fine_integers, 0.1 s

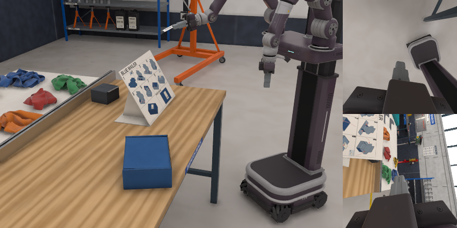R 638 -353 380, 97 -12 -21, 21 -2 98, 0. L 413 203 169, 0 0 -100, -57 -82 0, 0. Base. Camera 1648 1603 821, -41 -82 -41, -89 45 -1
63800,-35272,38048,14209,12702,10162,0,41251,20278,16913,-29972,9352,73,0,0,0,0

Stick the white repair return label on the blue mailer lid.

63819,-35297,38026,14222,12695,10172,0,41264,20240,16916,-29966,9350,74,93,-8,3389,-406
